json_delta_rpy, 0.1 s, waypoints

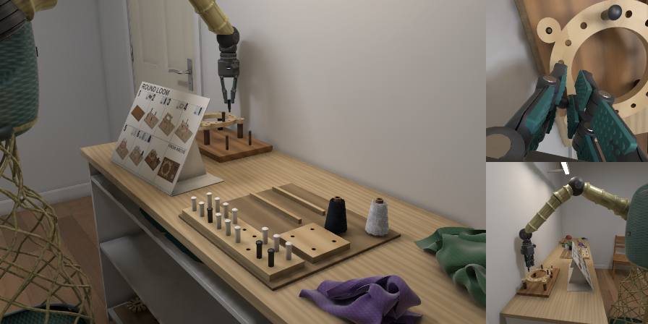R 887 22 174, -1 0 -100, -85 52 1, 13. Base. Camera -97 -1460 521, 55 77 -33, 81 -58 -1

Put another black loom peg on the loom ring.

{"arm": {"position": {"x": 0.2, "y": -0.1, "z": -14.3}, "rotation": {"roll": 0.1, "pitch": -0.1, "yaw": -0.2}, "grip": 0.06}, "base": {"forward": 0.0, "left": 0.1, "turn_left": 0.0}}
